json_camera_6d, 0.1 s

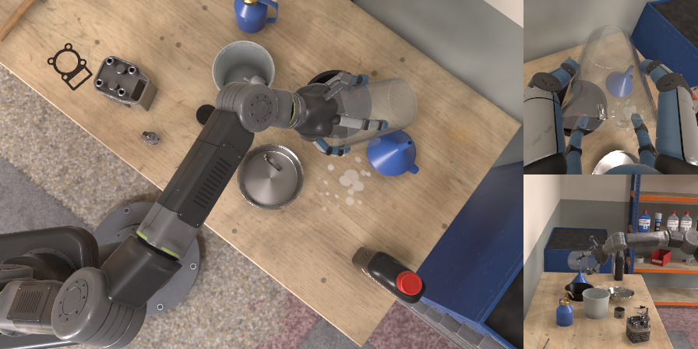R 171 -111 784, 78 -3 63, -20 94 29, 118, tips 0 -72 149, 67 -3 150, 1 62 150, -67 -3 149. Camera 1807, 0 -10 -99
{"arm": {"position": [0.171, -0.111, 0.784], "rotation": [0.595, 0.353, -0.722, -0.202, 0.935, 0.291], "gripper": 0.118, "thumb": [0.000, -0.072, 0.149], "index": [0.067, -0.003, 0.150], "middle": [0.001, 0.062, 0.150], "ring": [-0.067, -0.003, 0.149]}}

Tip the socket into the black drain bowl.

{"arm": {"position": [0.210, -0.167, 0.799], "rotation": [0.637, 0.273, -0.721, -0.068, 0.952, 0.300], "gripper": 0.103, "thumb": [0.003, -0.041, 0.149], "index": [0.023, -0.014, 0.144], "middle": [-0.002, 0.038, 0.150], "ring": [-0.034, -0.003, 0.149]}}
